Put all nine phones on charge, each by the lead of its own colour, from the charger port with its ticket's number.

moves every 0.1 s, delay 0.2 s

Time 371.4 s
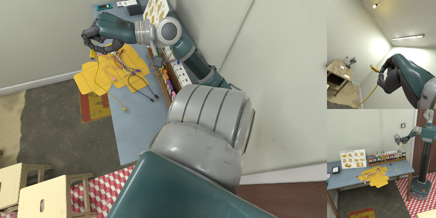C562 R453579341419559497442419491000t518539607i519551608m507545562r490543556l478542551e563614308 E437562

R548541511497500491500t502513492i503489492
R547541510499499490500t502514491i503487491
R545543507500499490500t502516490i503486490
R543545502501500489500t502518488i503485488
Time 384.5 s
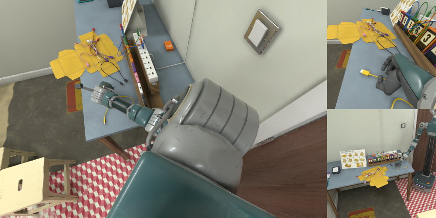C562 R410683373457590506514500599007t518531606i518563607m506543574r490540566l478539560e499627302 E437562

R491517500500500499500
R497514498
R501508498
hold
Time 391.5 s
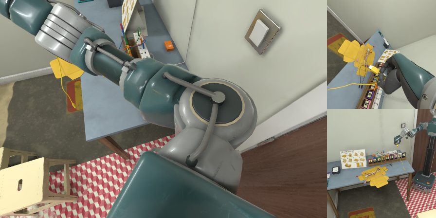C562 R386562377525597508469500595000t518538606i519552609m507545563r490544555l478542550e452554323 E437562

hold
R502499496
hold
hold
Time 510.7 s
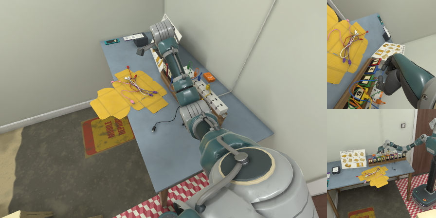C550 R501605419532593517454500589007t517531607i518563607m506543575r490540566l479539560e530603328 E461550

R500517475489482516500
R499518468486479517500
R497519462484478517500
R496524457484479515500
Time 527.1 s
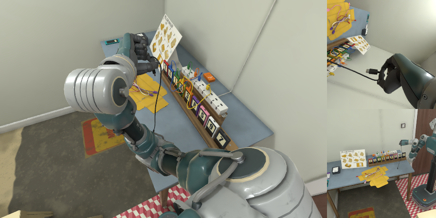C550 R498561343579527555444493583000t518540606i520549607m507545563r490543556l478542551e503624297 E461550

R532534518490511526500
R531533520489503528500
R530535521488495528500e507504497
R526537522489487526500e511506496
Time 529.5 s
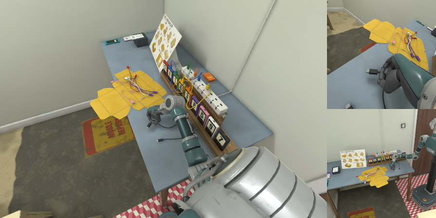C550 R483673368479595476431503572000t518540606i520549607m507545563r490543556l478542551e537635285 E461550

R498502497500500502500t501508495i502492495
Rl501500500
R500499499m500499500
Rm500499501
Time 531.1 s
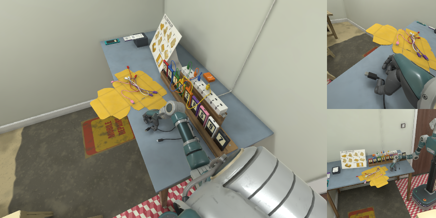C550 R481673366473593474431500573020t516521606i517569608m506544574r490540566l479539560e539634286 E461550

R504487509t500503500
hold
R500499499
hold
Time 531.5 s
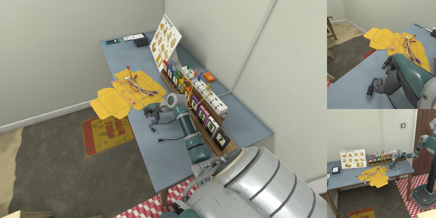C550 R482666370473593475431500573017t517524606i517569608m506544574r490540566l479539560e540633289 E461550

R499497498t500502500i500497499
R499486499t501504501i501495500
R500472499t501504500i501495500
R500457499502500498500
R500447498503500497500t500502500i500498500e500494514
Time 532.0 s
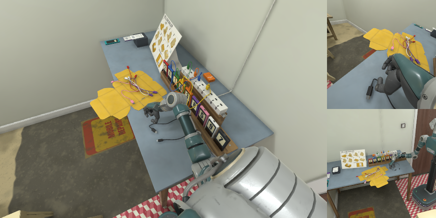C550 R482662370473593475431500573012t517527607i518566608m506544574r490540566l479539560e541632290 E461550

R499438498503500497500t500502500e498491520
R499434499503500496500t500499500i500498499e497488526
R499435498503500496500t500504498i501493497m500500498r500500498l500500498
R499438498503499496500t500501500i499500500m501500500r499500500l501500500
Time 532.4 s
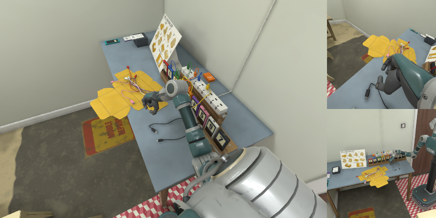C550 R482640370476595478432500573008t518530606i518563608m506544574r490540566l479539560e540629298 E461550

R499445498503499497500i500502501m500500501l500500501
R499452499502500498500r500500501l500500501
R500461498501500498500i500501500e501482524
R500470498501500498500e509483521
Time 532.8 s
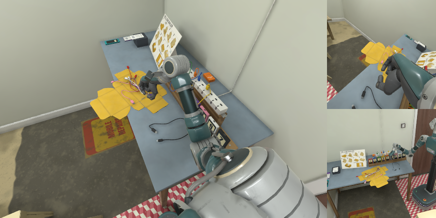C550 R482615370481597483432500573006t518531606i518563608m506544574r490540566l479539560e538622309 E461550

R500483498e509489513
hold
hold
hold
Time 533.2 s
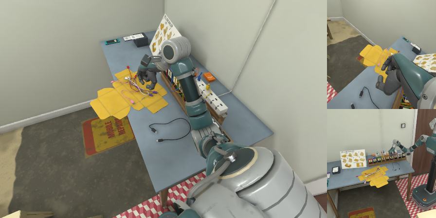C550 R482605370483597484432500573007t518531606i518563608m506544575r490540566l479539560e541617315 E461550

hold
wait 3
B496501495
B486502482
B471505463
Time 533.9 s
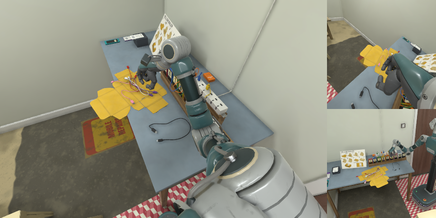C550 R482605370483597484432500573007t518531606i518563608m506544575r490540566l479539560e541618315 E461550

B458507447
B450509438
B450509437
B456508443
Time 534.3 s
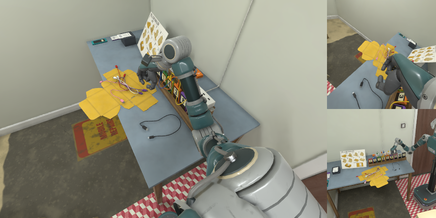C550 R483605369483597484432500573007t518531606i518563608m506544575r490540566l479539560e546618311 E461550

B467506457
B482503476
hold
hold
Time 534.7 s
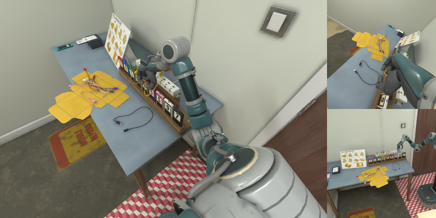C550 R481605370483597484432500573007t518531606i518563608m506544575r490540566l479539560e540618316 E461550

hold
hold
hold
hold
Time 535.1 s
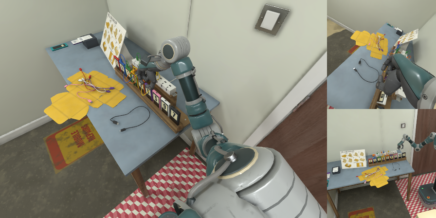C550 R482606370483597484432501573007t518531606i518563608m506544575r490540566l479539560e541618314 E461550

hold
hold
hold
hold
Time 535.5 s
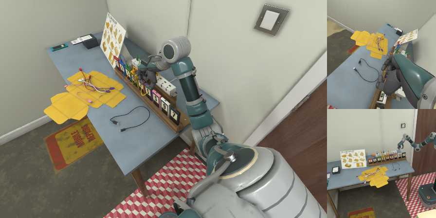C550 R482605370483597484432500573007t518531606i518563608m506544575r490540566l479539560e541618315 E461550

R496510497499504501500
R491521497498508502500
R482531496498512504500
R475536495498514504500
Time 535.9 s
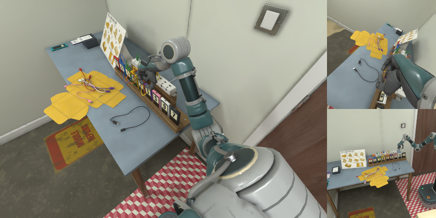C550 R481608370482597483434501576007t518531606i518563608m506544575r490540566l479539560e540620312 E461550

R474546494498512504500
R477553495498509503500
R481559496499507502500
R483560496500505502500
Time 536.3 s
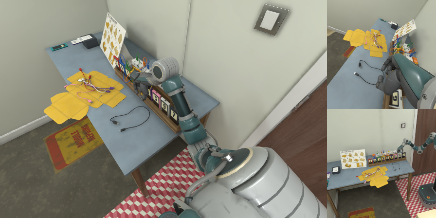C550 R471625368474595484448500586007t518531606i518563608m506544575r490540566l479539560e537628300 E461550

R484558495500504502500
R485553495500504501500
R486546495500504501500e501505487
R488540496e504502493
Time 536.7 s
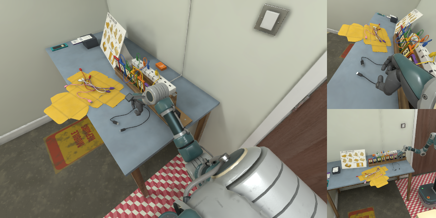C550 R464649367470594484454500589007t518531606i518563608m506544575r490540566l479539560e534633289 E461550

R491532496e501502495
R492525496500501500500e497502494
R495514496
hold
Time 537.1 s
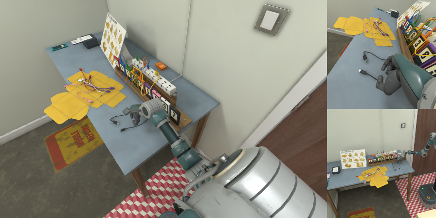C550 R460664366469594485457500590007t518531606i518563608m506544575r490540566l479539560e535634287 E461550

hold
hold
hold
hold
R500499500
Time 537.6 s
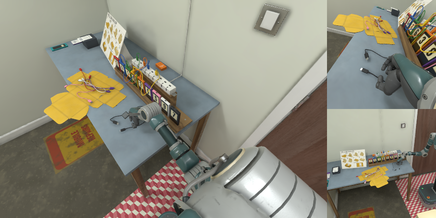C550 R459668366469594485458500591007t518531606i518563608m506544575r490540566l479539560e535635286 E461550

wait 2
R500499499
hold
R499500498
R492504495501500500500e501499502
R484510491e501499503
R481516490e497499502
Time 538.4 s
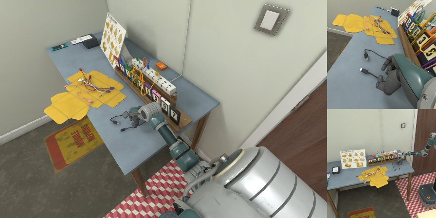C550 R458668366469594485458500591007t518531606i518563608m506544575r490540566l479539560e535634286 E461550

R482519491500500499500e496499502
R488518493e501498505
R495515497e504499505
R500509499e503500502
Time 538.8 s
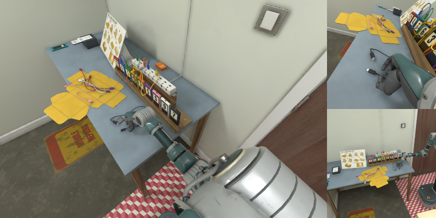C550 R451675362470594486457500591007t518531606i518563608m506544575r490540566l479539560e534634287 E461550

Re501500500
hold
Rt499499501
Rt499502501i500498501
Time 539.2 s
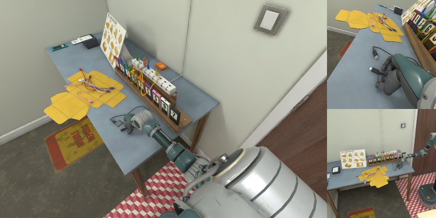C550 R451677363470594486458500591007t518531606i518563607m506544575r490540566l479539560e534634288 E461550

Rt499504501i500496501
Ri500496500
Rt499503500i500495500
Rt499502500i500495500
Ri500495500
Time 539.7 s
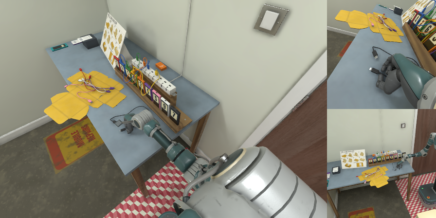C550 R451677363470594486458500591001t518535606i518559608m506544575r490540566l479539560e534634288 E461550

Rt499502500i500495500
Ri501496500
R501503498500500500500t500503500i501496500
Rt500503501i501496500
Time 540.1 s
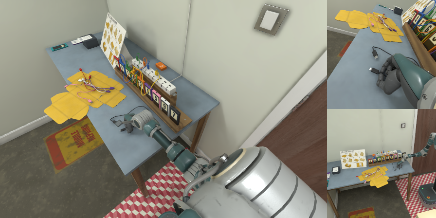C550 R451677363470594486458500591000t518537606i519554607m506544574r490540566l479539560e534634288 E461550

Rt500499500i499500500
Rt500503499i500496498m500500499r500500499l500500499
Rm500500497r500500497l500500497
Rt500504499
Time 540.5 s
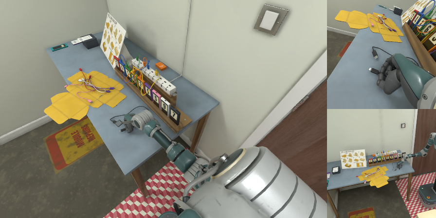C550 R451677363470594486458499591000t518537606i519552607m506544574r490540566l479539560e534634288 E461550

Rm500500497r500500497l501500498
Rm500500497r500501498l501501498
hold
R501501497t500505498i501495498m500500497r500501498l500501498
R501492497t500506498i501494497l500500499
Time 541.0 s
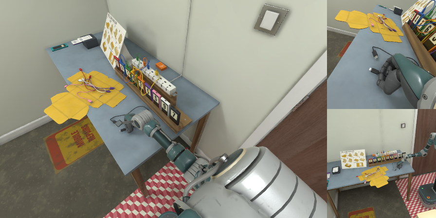C550 R451677363470594486458499591000t518537606i519552607m506544570r490541562l479540556e534634288 E461550

R501480498t500506497m500500499
R502464499t501508497i502493496
R505454499501500499500t501508496i502492495m500500499r500501499l500500499
R509447499502499496500t501509495m500500497r500501498l500501498
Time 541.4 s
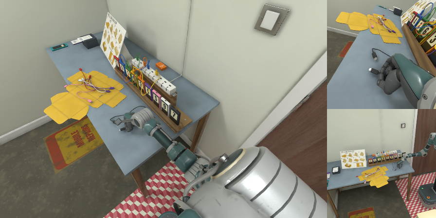C550 R451670362470594486458500591000t518537606i520552608m506544568r490541560l479540555e535634288 E461550

R514443500503499493500t501510495i499492495r500501497
R520442500504498490500t502511494i502491494m500501497l500501498
R526444500505497488500i501490494r499501498
R533450500506497486500t501512493i500490493
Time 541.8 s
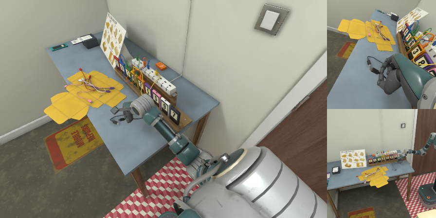C550 R457647363478597490457499590000t517538607i521551608m506544565r490542558l478541552e538631295 E461550

R538455501507497484500i502489493
R542460500509496482500t502513492i502488492m500500501
R544464500510496480500t502514492r500500501
R545472500511496478500i503487491
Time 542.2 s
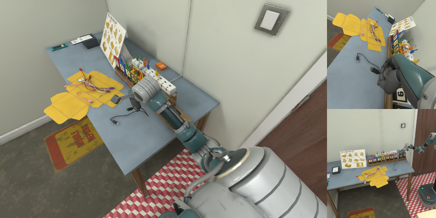C550 R473628364500600501453499588000t517538607i520551608m506545564r490543557l478541552e544625305 E461550

R544479500513495476500t503515491
R543488500515495474500t503516490i503486490
R541495499516495472500r500500499
R538500498518494471500t503517489i503485489m500500499
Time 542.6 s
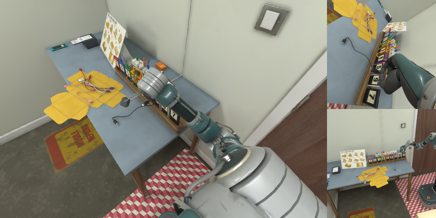C550 R493619365531593521447499585000t517538607i519551608m506545564r490543558l478542552e557616312 E461550

R535502498519494472500
R530502498519494473500t503518488i503484488
R524503499518495475500m500500499r500500499l500500499
R518508499516495478500i503484488
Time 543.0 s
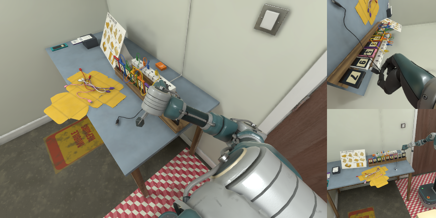C550 R509618366561565546440499580000t517538607i520551608m506545564r490543557l478541552e572608312 E461550

R515513500514496482500t503516490i503486490r500501499
R511517501509498488500t502512493i502489493r500501499
R508518502505499494500t502509495i502492495l500501500e508496497
R503512500e505496499
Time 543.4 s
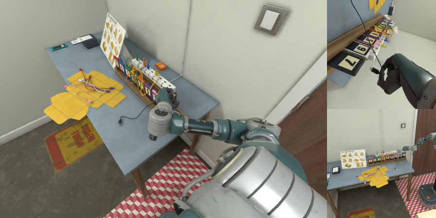C550 R516622368571537560436500576000t517538607i519551608m506545563r490543556l478541551e578605310 E461550

R501504499501500499500
Rl501500500
R500499499500500500500
hold
